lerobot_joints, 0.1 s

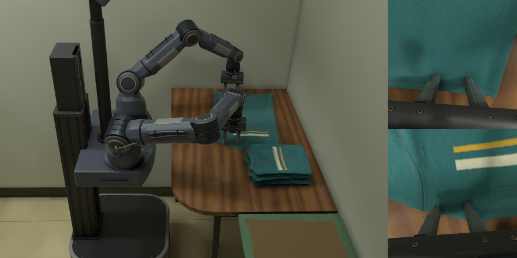R joints 11 69 61 84 106 -84 -20, 507 -20 15, 0 0 -100, 100 -9 0, 43. L joints -7 49 -45 74 14 57 55, 544 398 15, 0 4 -100, -100 8 0, 45. Torso joints 412. Base. Camera 267 -1585 1163, 4 82 -57, 100 -3 3
{"right_j1.pos": 10.9, "right_j2.pos": 69.3, "right_j3.pos": 61.0, "right_j4.pos": 84.1, "right_j5.pos": 106.3, "right_j6.pos": -83.6, "right_j7.pos": -20.5, "right_grip.pos": 39, "left_j1.pos": -6.5, "left_j2.pos": 49.1, "left_j3.pos": -44.7, "left_j4.pos": 73.8, "left_j5.pos": 14.1, "left_j6.pos": 57.5, "left_j7.pos": 55.0, "left_grip.pos": 41, "t1.pos": 412.2, "forward.pos": 0.0, "left.pos": 0.0, "turn_left.pos": 0.0}

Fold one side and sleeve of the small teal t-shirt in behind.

{"right_j1.pos": 10.9, "right_j2.pos": 69.6, "right_j3.pos": 60.7, "right_j4.pos": 83.8, "right_j5.pos": 106.1, "right_j6.pos": -83.3, "right_j7.pos": -20.6, "right_grip.pos": 39, "left_j1.pos": -6.3, "left_j2.pos": 49.5, "left_j3.pos": -44.5, "left_j4.pos": 73.9, "left_j5.pos": 14.2, "left_j6.pos": 57.1, "left_j7.pos": 55.0, "left_grip.pos": 40, "t1.pos": 412.0, "forward.pos": 0.0, "left.pos": 0.0, "turn_left.pos": 0.0}
